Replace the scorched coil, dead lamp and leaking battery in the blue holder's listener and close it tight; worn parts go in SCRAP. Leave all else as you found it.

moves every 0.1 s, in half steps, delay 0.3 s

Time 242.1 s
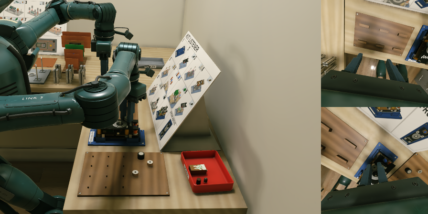C528 R484638483500600500575500434016e473586409 L460621533500600500508500400068e408579586

R500500500500612502500
R500500500500612502500
R500500500500612502500
R500500500498612500500
R500500500498612500500
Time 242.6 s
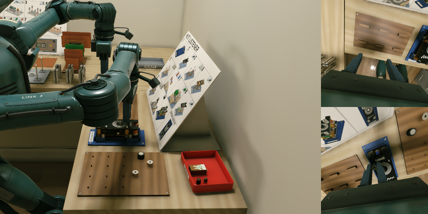C528 R484638483500600500493500400015e473585409 L460621533500600500508500400068e408579586

R500500498500610502500
R500500498500610502500
R500500498500596502500
R498500498500580500500
R498500498498572502500
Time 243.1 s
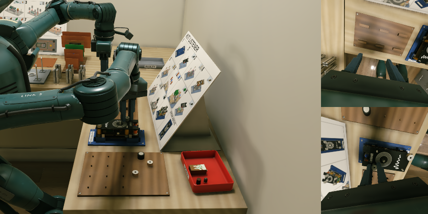C528 R484638483500600500407500463015e473584409 L460621533500600500508500400068e408579586

R498500498498570502500
R498500498500570500500
R498500498500570502500
R498500500500570502500
R498500500500570502500
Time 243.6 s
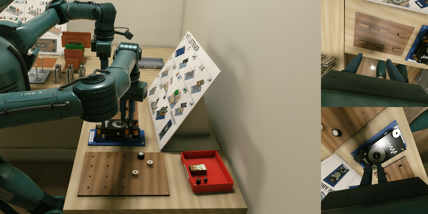C528 R484638483500600500404500528015e473583409 L460621533500600500508500400068e408579586

R498500500500572502500
R498500500500572502500
R498500500500570502500
R498500500500570502500
R498500500500570502500
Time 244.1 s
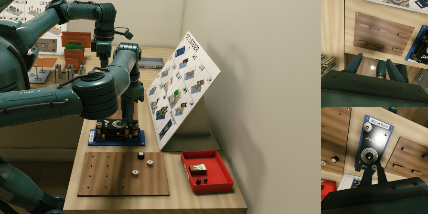C528 R484638483500600501447500585015e473581409 L460621533500600500508500400068e408579586

R498500500500570502500
R498500500500572502500
R498500500500568500500e498486502
R498500500500552500500
R498500500500536502500
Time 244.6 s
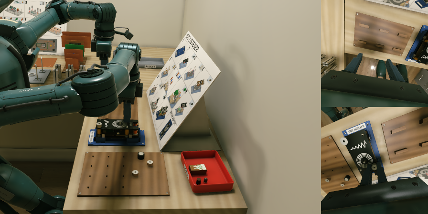C528 R484638483501600500508500600015e473579409 L460621533500600500508500400068e408579586

R498500500500526502500
R500500500500494500500
hold
hold
hold
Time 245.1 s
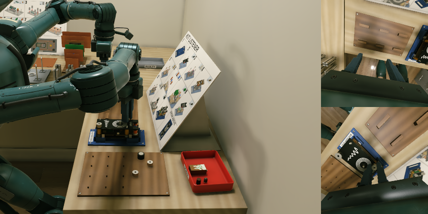C528 R484638483500600500543500590015e472577409 L460621533500600500508500400068e408578586

hold
R500500500500498498510
R500500500500498498507
hold
hold
R502492498500492500500
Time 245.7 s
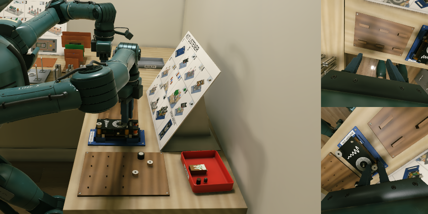C528 R484638483501600500536500593024e472578409 L460621533500600500508500400068e408578586

R502470496500472500500
R506454488500448500500
R517462464500424500500
R530480439500408500503
R538494419500400500500
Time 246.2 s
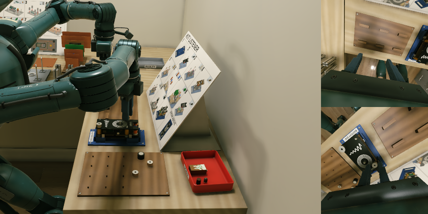C528 R484635483501600500528499596022e472577409 L460621533500600500508500400068e408578586

R542498411500394500500
R544500409500390500500
R544502411500390500500
R540508415498390500500
R536518425498392498500
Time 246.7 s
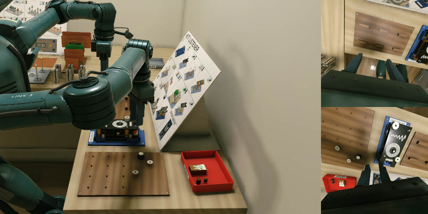C528 R493630464501600501440499580025e473577393 L460621533500600500508500400068e408578586

R527534443500394498500
R521548459500398500500
R511554478500416500500
R504546492500440500500
R500524498500470500500
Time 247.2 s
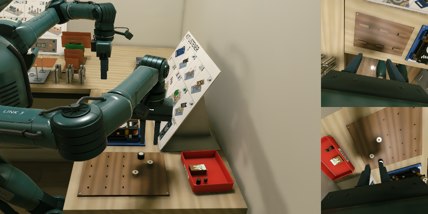C528 R503635445500600501400500493025e471583377 L460621533500600500508500400068e408578586

R500508500500490500500
R500500500
hold
R500504500
R500522500498502498500e500504500
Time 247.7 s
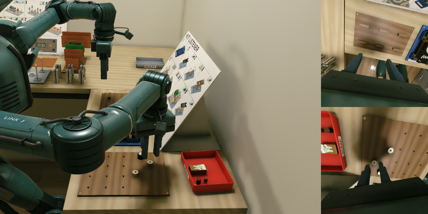C528 R504643443499600501410499457025e471589375 L460621533500600500508500400068e408578586

R500538500e502508504
R500534500498500500500
R502524500
R500512500
hold
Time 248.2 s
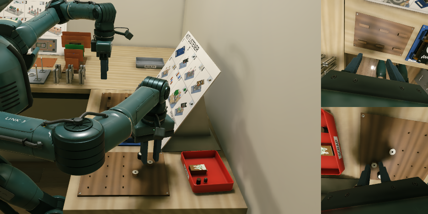C528 R504648443500600500409500458025e471590375 L460621533500600500508500400068e408578586

hold
R500500500500500500486
hold
hold
hold
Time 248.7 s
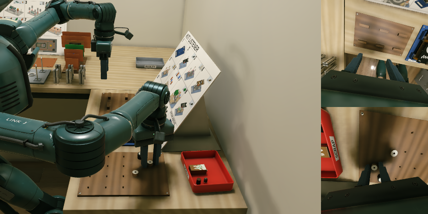C528 R504650443500600499409499458025e471591376 L460621533500600500508500400068e408578586

hold
R500482500500488500495
R500460500500470500504
R498440504500442500500
R494430510500416500500
R485434522500402500500
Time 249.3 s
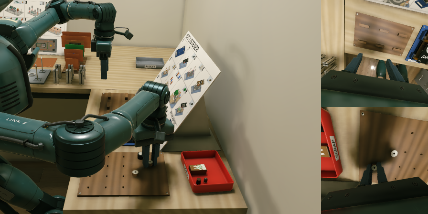C528 R504650443499600499410499457015e471590376 L460621533500600500508500400068e408578586

R479448533500398500500
R471466549500396500500
R462480561500396500500
R456492571500396500500
R452498577500398500500
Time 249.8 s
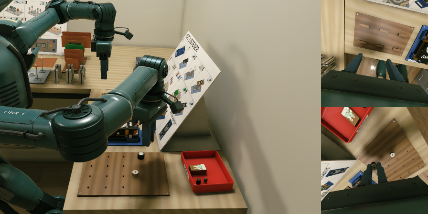C528 R501633447500600500465500406015e472584379 L460621533500600500508500400068e408578586

R454502575500400500500
R456506571502402500500
R469516551502416500500e501502538
R483526528500434500500e501510524
R494524510500460500500e502514508
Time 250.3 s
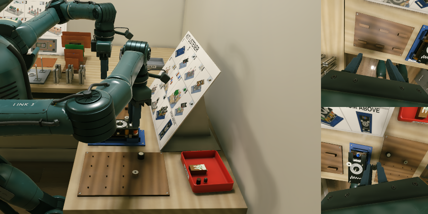C528 R490630466500600499556499417015e474583393 L460621533500600500508500400068e408578586

R498512502500484500500e500504498
Re500502498
hold
hold
R500504500
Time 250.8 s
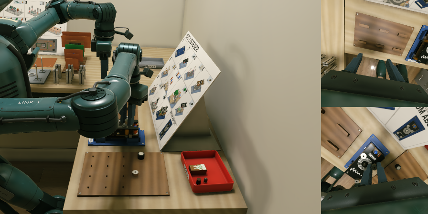C528 R485635473500600500589500454015e474585399 L460621533500600500508500400068e408578586

R498508498
R498512498
R500514498500508500500
R500510500500548500500
R500504500500594500500
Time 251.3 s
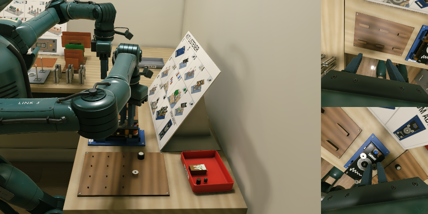C528 R485636473500600500589500454015e474586399 L460621533500600500508500400068e408578586

R500500500500616500500
R500500500500620500500
R500500500500622500500
R500500500500622500500
R500500498500622500500
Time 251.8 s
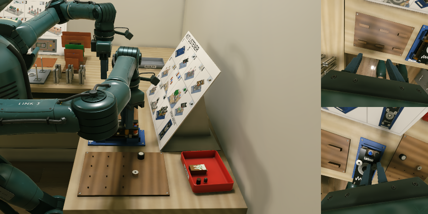C528 R485637473500600500550499414015e474587399 L460621533500600500508500400068e408578586

R500500498500622500500e498486496
R500500498500622500500
R500500498500622502500
R500500498500622502500
R500500498500622500500
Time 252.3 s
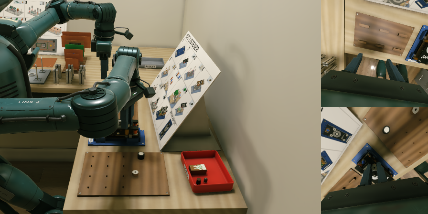C528 R485637473500600500444500417015e474585399 L460621533500600500508500400068e408579586

R498500498500622500500
R498500498500622502500
R498500498500622502500
R498500498498622502500
R498500498498620502500
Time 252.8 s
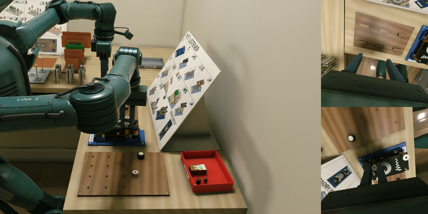C528 R485637473500600500401500514015e474583399 L460621533500600500508500400068e408579586

R498500498500620502500
R498500498500622502500
R498500498500622502500
R498500500500622502500
R498500500500622502500
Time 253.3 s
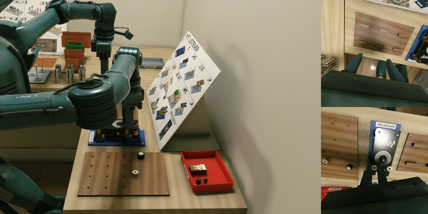C528 R485638473500600500469500595015e474580399 L460621533500600500508500400068e408579586

R498500500500622502500
R498500500500616500500
R498500500500596500500
R498500500500572502500
R498500500500538500500
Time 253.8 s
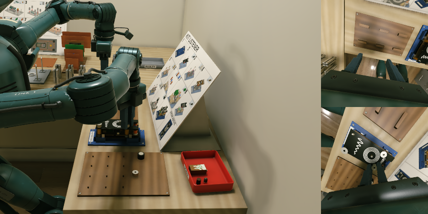C528 R485638473500600500572499569015e473577399 L460621533500600500508500400068e408579586

R498500500500512500500
hold
hold
R498500500500450500510
R498500500500400500506
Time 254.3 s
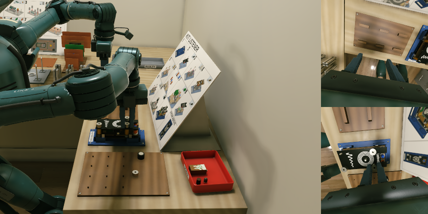C528 R485638473501600500597499522015e473575399 L460621533500600500508500400068e408579586

R498500500500378500500
R502500500500378500500
R502500500500380500500e502508500
R500500500500378500500
R500500500500378498500
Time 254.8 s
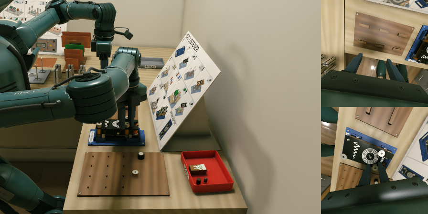C528 R485638473500600500577500563021e473578398 L460621533500600500508500400068e408579586

R500500500500378498500
R500500500500380500500
R500500500500378500500
R500500500500378500500
R500500500500380500500
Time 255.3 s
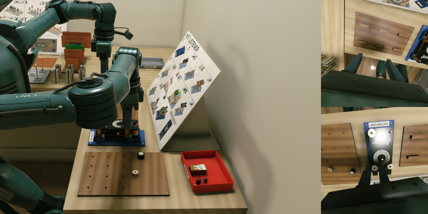C528 R485638473500600500466500594021e474581398 L460621533500600500508500400068e408578586

R500500500500378500500
R500500500502378500500
R500500500502378500500
R500500500500378498500
R500500500500378498500
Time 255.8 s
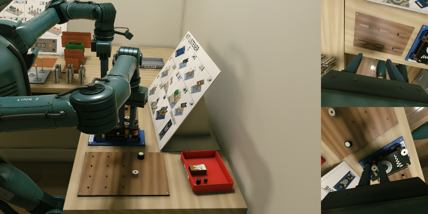C528 R485638473499600500403500522021e474583399 L460621533500600500508500400068e408578586

R500500500500378500500
R500500500500378500500
R500500500500378500500
R500500500500378500500
R500500500500380498500e500498500
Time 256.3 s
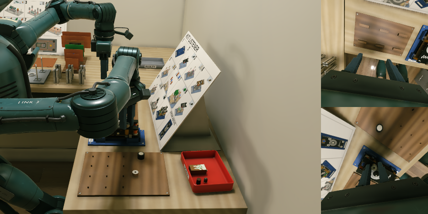C528 R485637473500600500437500422021e474586399 L460621533500600500508500400068e408578586

R500500500500380498500
R500500500500382500500
R502500500500402500500
R500500500500438500490
R500500500500512500500
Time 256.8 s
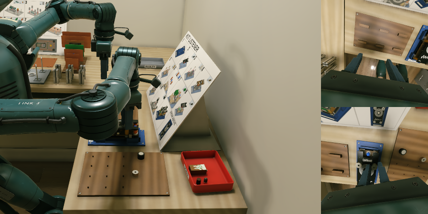C528 R485638473501600500542500409021e474586399 L460620533500600500508500400068e408578586

R500500500500582500500
R500500500500616500500
R500500500500620502495
R500500500500620502504
R500500500500622500500
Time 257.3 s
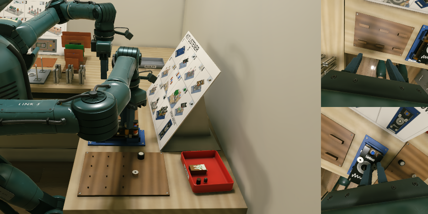C528 R485637473501600500568500426015e474587399 L460621533500600500508500400068e408578586

R500500498500622500500
R500500498500622502500
R500500498500622502500
R500500498498622500500e498486498
R500500498498622500500
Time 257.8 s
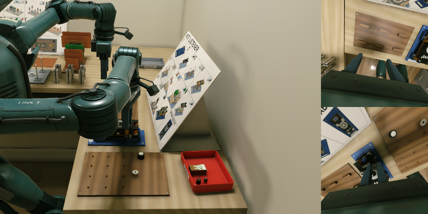C528 R485637473500600500475500403015e474586399 L460621533500600500508500400068e408578586

R500500498498622502500
R498500498500622502500
R498500498500622500500
R498500498500622500500
R498500498498622502500
